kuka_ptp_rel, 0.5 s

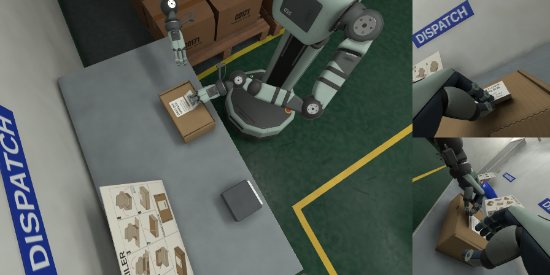R joints 128 31 -10 98 -52 -18 -70, 515 -217 142, 15 34 -93, 47 80 37, 35, tips 12 15 105, 18 63 105, 4 63 105, -10 64 102. L joints 52 20 103 95 -10 51 -95, 584 -74 95, 41 -46 -79, -89 -1 -46, 0, tips 13 -31 105, 20 -40 105, 5 -45 105, -8 -36 47. Torso joints 725. Base. Camera 866 289 977, -22 -21 -95, -75 67 3

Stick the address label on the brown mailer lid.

R: PTP_REL {A1 0.12, A2 -0.07, A3 -0.04, A4 0.16, A5 0.04, A6 0.08, A7 -0.03}
L: PTP_REL {A1 1.38, A2 -16.99, A3 35.18, A4 -21.35, A5 61.35, A6 6.83, A7 21.35}
L: GRIP(28.1)
L: SET_thumb({thumb_x -0.8, thumb_y 14.7, thumb_z -1.4})
L: SET_index({index_x 0.5, index_y -18.2, index_z -0.4})
L: SET_middle({middle_x 0.0, middle_y -15.4, middle_z 0.4})
L: SET_ring({ring_x 0.0, ring_y 0.8, ring_z 4.5})
SET_base({forward 0.1, left -0.1, turn_left -0.05})
